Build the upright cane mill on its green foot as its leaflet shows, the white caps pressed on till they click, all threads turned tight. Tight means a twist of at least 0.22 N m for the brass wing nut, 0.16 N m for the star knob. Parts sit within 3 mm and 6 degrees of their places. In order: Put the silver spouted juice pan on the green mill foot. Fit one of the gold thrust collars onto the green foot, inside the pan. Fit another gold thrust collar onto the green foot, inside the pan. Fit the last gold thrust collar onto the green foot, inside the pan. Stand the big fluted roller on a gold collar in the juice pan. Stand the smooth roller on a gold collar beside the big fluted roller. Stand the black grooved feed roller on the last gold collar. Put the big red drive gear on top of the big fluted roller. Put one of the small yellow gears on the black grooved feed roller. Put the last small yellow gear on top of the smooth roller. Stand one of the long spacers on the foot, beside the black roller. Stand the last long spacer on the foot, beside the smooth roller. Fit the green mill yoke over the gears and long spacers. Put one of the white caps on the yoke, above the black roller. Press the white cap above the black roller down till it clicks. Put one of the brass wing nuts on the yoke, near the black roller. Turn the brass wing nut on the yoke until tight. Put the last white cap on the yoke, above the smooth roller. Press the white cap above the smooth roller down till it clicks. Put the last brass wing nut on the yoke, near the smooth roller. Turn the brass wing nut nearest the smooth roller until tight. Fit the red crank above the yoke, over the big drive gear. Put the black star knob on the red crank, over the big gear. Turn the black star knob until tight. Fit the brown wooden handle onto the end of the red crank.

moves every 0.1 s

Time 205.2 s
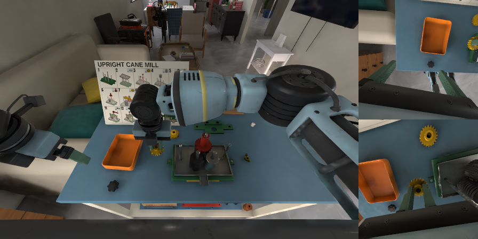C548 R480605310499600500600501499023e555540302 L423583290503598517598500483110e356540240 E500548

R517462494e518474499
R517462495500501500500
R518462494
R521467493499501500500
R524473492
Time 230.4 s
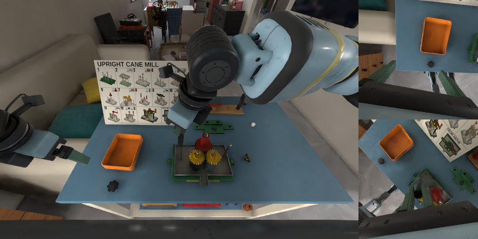C548 R499575306479597513550499587018e588526296 L423583289503598517598500483110e356540240 E500548

R500505500
R500505500
R500505500
R500505501
R500505500e500500500
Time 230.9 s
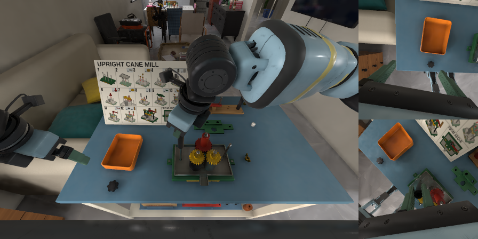C548 R499577307479597513550499587018e588528297 L423583289503598517598500483110e356540240 E500548

R500505500e502497499
R500503500e500500500
R500501500
hold
hold
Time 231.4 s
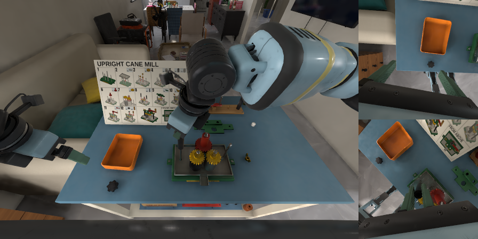C548 R500578306479597513550499587018e588528297 L423582289503598517598500483110e356540240 E500548

hold
R500507500
R500515500
R500523501
R500528500
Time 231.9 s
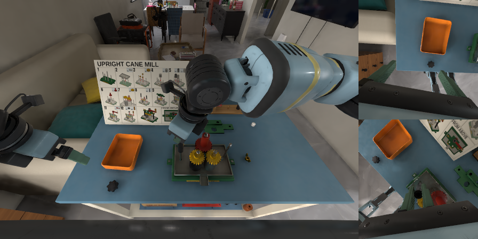C548 R500586306479597513550499587018e589531297 L423582289503598517598500483110e356540240 E500548

R500531500501500500500
R500531500e500514501
R500528500
R500524500
R500518500
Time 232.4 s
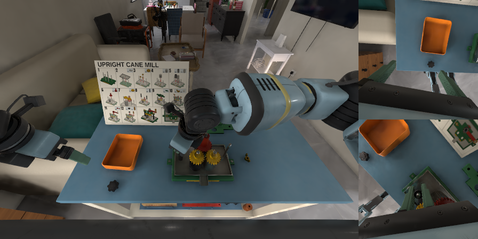C548 R500602306479597514550499587018e588540298 L423583290503598517598500483110e356540240 E500548

R500509500
hold
R500501500
hold
hold
R500500500500500500510
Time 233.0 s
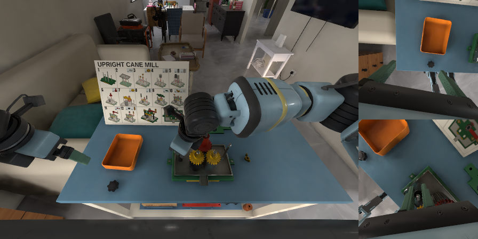C548 R500603306479597514550499587018e588542298 L423583290503598517598500483110e356540240 E500548

hold
hold
hold
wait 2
R500494500
R500486500
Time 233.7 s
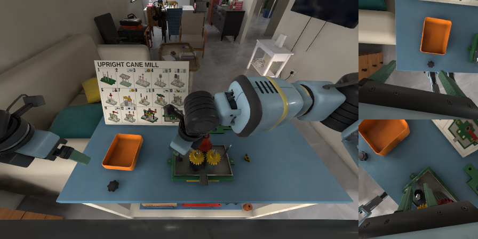C548 R499601306479597514550499587028e588541298 L423583290503598517598500483110e356540240 E500548

R500476500
R501470501
R504469503500502500500e505479497
R508472508500504500500
R516483516500508500500
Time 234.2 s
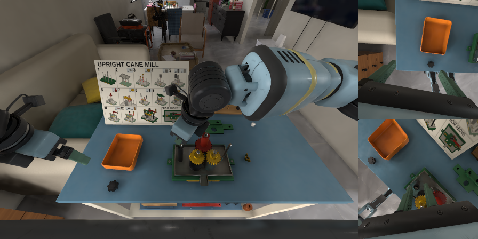C548 R502586309479597515553498585028e590532297 L423583289503598517598500483110e356540240 E500548

R525493524500511500503
R531500529500513500500
R533502531500515501500
R533504531500515500500
R534504532500516500503
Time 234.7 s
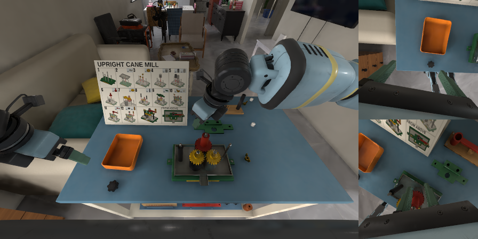C548 R519587325483597520574499568034e601534292 L423583289503598517598500483110e356540240 E500548

R533504532500516500500e517502491
R534503532500515500500e514501492
R533503532500515500500e510501494
R533504531500515500500e508502495
R533503531500515500500e508503495
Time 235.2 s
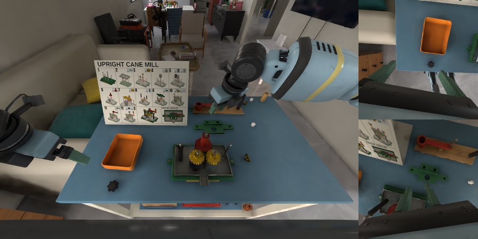C548 R538589342489597523590499544034e608535288 L423583289503598517598500483110e356540240 E500548

R533503531500515500503e505502497
R534504532500515500500e503501498
R533503532500515500500
R533504531500515500500
R533505530501515500503
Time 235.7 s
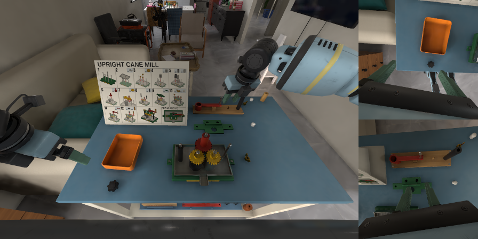C548 R556591359496597525599500516037e609536288 L423583289503598517598500483110e356540240 E500548

R534504531501516500503
R533503531500515500500
R533503531500515500500
R533504531501515500500
R532504529501514500500
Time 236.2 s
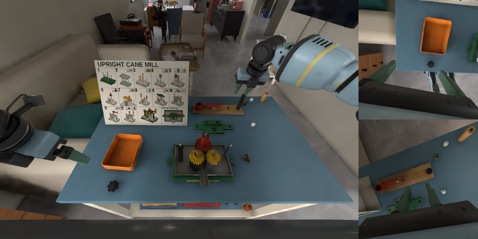C548 R575593376503597525599500487037e605539291 L423583289503598517598500483110e356540240 E500548

R530503528500513500500
R522502521500510500500
R514502514501507500500
R506501507
R502500502500501500500
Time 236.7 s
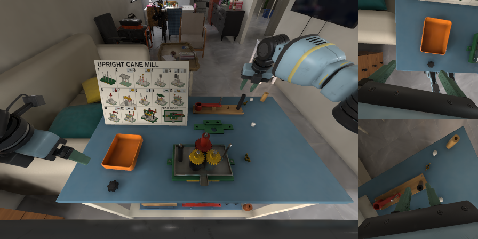C548 R583594384506597525597501474037e596541295 L423583289503598517598500483110e356540240 E500548

hold
hold
hold
hold
R500504500
R501509499500500499500e502500499
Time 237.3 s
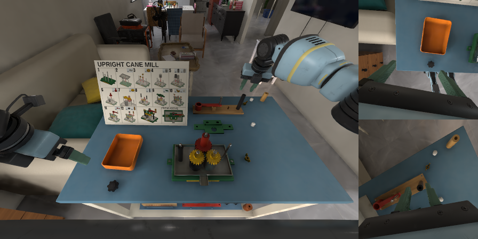C548 R583594384506597525597501474037e596541295 L423583290503598517598500483110e356540240 E500548

R501515499
R501518499
R500521499
R500520500
R500515500
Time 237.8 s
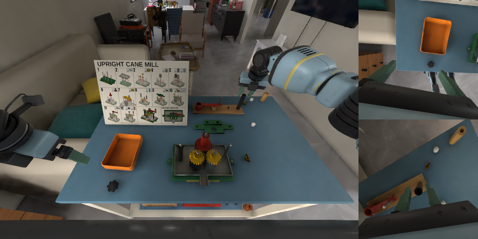C548 R584604384507597525597500474037e596544295 L423582289503598517598500483110e356540240 E500548

R500509500
hold
R500501500
R500500500501500500463
hold
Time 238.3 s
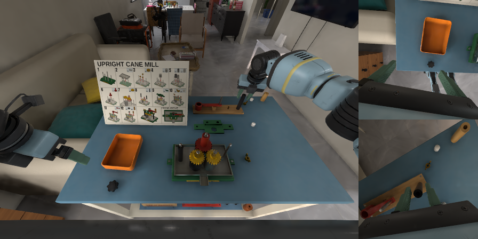C548 R584606384507596525597500474030e597546295 L423582289503598517598500483110e356540240 E500548

hold
hold
hold
hold
R500494500
R500488500
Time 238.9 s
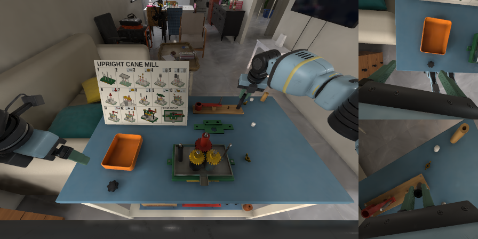C548 R584604384507596526597500474018e597545294 L423582289503598517598500483110e356540240 E500548

R500479500
R500472500
R500467500
R498468497499499500500e500482499
R494471489500495500500e512481493
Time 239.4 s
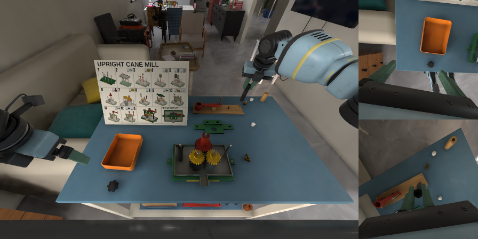C548 R583589383507596525597500475018e598538294 L423583289503598517598500483110e356540240 E500548

R489476480500492500500e522487487
R484482469500488500500e529491483
R479485462500485500500e530492481
R477487459500484500500e527493481
R477487458499484500500
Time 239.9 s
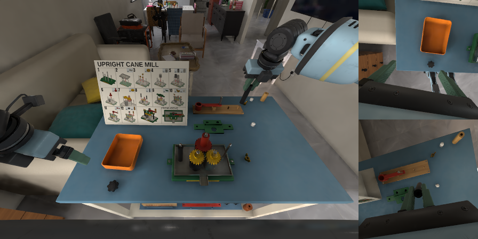C548 R573580365501596527600499500018e612533285 L423583290503598517598500483110e356541240 E500548

R477486459499483500500
R477488458499483500500
R477487458500483500500
R477487458500484501500e512492487
R476487458499484500500
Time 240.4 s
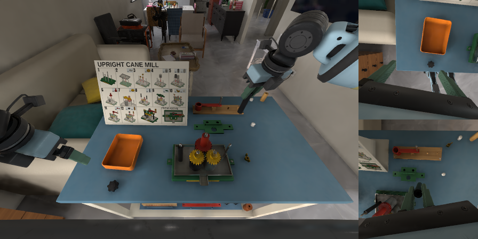C548 R561573342492596526595500530018e621530277 L423583290503598517598500483110e356540240 E500548

R476487458499483500500
R476487458499483500500
R478488459500484500500
R478488458500483500500
R477487458499483501500e501493496
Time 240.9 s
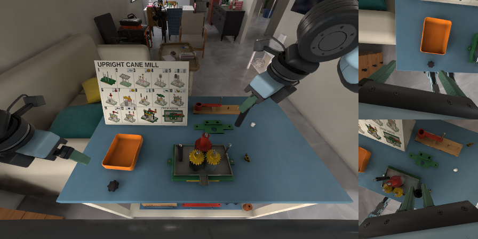C548 R548566319485596522581499558018e624528273 L423583290503598517598500483110e356540240 E500548

R479490462499485501500e498490498
R482495468500488500500e500494499
R488503479500492500500
R494510490499496500500
R498512497499498500500
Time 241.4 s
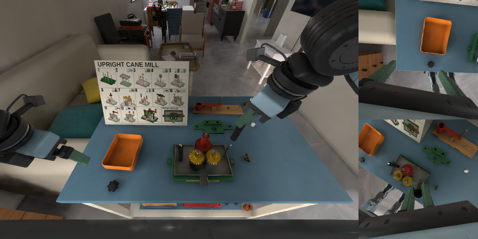C548 R541567307482597518571500570018e624526273 L423583290503598517598500483110e356540240 E500548

R499509500
R500504500
hold
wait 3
R500501500
R499503499501500500500
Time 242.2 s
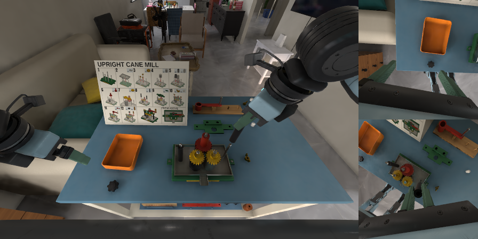C548 R541568307481597518571500571018e624527273 L423583290503598517598500483110e356540240 E500548

R499505498
R500505499
R500505500
R500505500
R500505500
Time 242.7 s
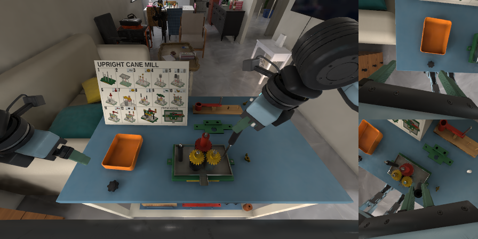C548 R541571306481596519571500571018e624528273 L423583290503598517598500483110e356540240 E500548

R500505500
R500505500
R500505500
R500506500
R500506500
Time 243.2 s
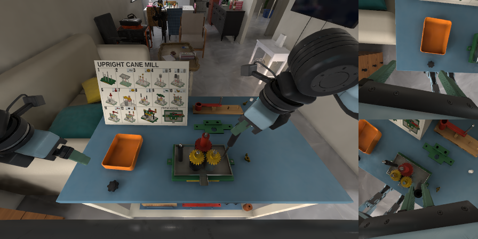C548 R541574306481596519570500571018e625530273 L423583290503598517598500483110e356540240 E500548

R501505500
R501505500
R500505500
R500505500
R500506500
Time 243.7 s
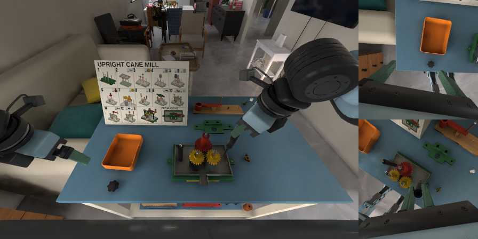C548 R541577306481596519570500571018e625531273 L423583290503598517598500483110e356540240 E500548

R500506500
R500504500
hold
hold
hold
R500506500
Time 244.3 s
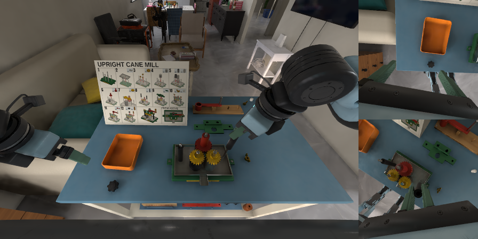C548 R541579306481596519571500571018e625532273 L423583290503598517598500483110e356540240 E500548

R500514500
R500523500e499507501
R500529500500500499500
R500531500
R500530500
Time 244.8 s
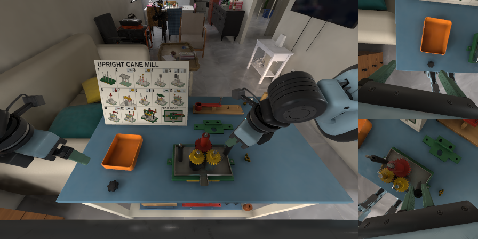C548 R541591306482597519570499571018e625537274 L423583289503598517598500483110e356540240 E500548

R500528500
R500525500
R500517500
R500509500
hold
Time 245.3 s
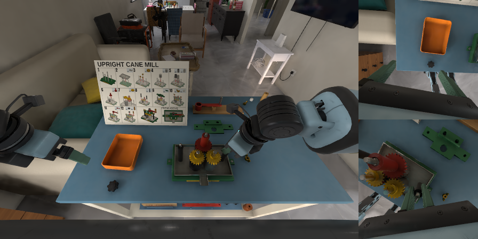C548 R541602306482596519570499571018e625543274 L423583289503598517598500483110e356540240 E500548

R500501500
hold
hold
R500500500500501500510
hold
hold
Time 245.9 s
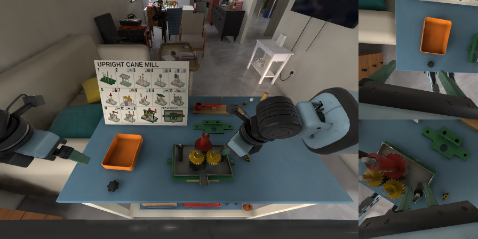C548 R541603306482597519571499570028e625543274 L423583289503598517598500483110e356540240 E500548

hold
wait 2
R500494500
R500486500
R500476501e501485499
R500469503500503499511
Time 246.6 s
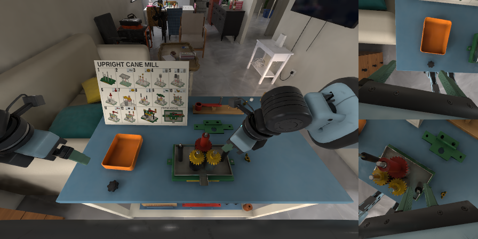C548 R541595307483596520571499570028e625540274 L423583289503598517598500483110e356540240 E500548

R501469508499511499500
R501473514498518499526
R501480521497525499500
R501488525497530499530
R502495528496533499500e482490515
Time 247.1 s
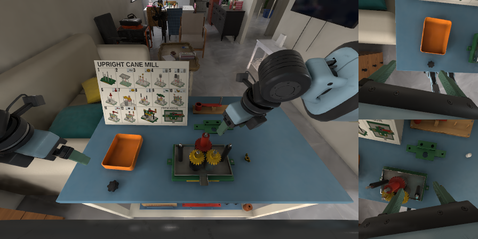C548 R542584317493598521594499533081e620533279 L423583289503598517598500483110e356540240 E500548

R502500528496533499524
R502507527496533499500
R502514525496534500500
R501519523497535501500
R501523521497535501500
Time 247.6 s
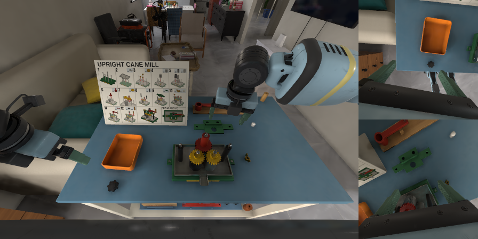C548 R543590331505599514595499470098e610533287 L423583289503598517598500483110e356540240 E500548

R501525520496535502500e485510511
R500526521496535502503e485510510
R500525521497536503500
R500525521498536503500
R500524520498535503500
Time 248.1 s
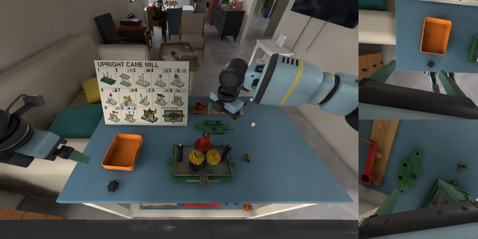C548 R543604342506600503556499417101e602541292 L423583290503598517598500483110e356540240 E500548

R499524520498534504500
R499524521499534504500e487513506
R499522520500532503500e488511505
R499516514500524502500e492509503
R499511509500515502500
